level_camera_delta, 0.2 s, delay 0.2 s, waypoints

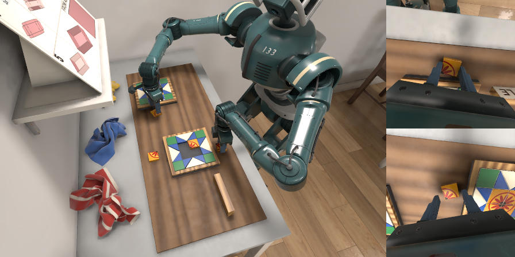R -185 787 785, 0 100 0, -57 0 82, 53. L 113 811 580, 0 100 0, 15 0 -99, 40. Base. Camera 842, -1 77 64, 100 1 0

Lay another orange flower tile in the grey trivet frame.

R500500500500501500500 L468452490500500500490 B499500500
